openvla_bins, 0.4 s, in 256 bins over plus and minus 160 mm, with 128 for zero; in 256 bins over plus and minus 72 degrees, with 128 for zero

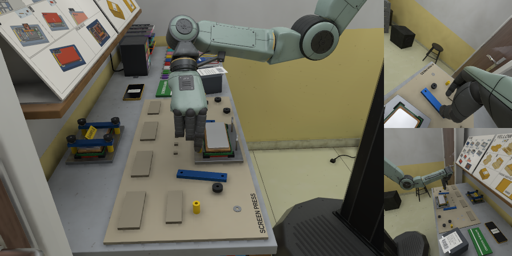R 11 29 744, 4 89 46, 5 46 -89, 14, tips 19 33 149, 20 80 150, 8 52 89, -13 48 80. Base. Camera 504, -3 -86 -50

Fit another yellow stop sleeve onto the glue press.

127 176 75 128 130 129 31 128 128 128 128 128 128 128 128 128 128 128 128 128 128 128
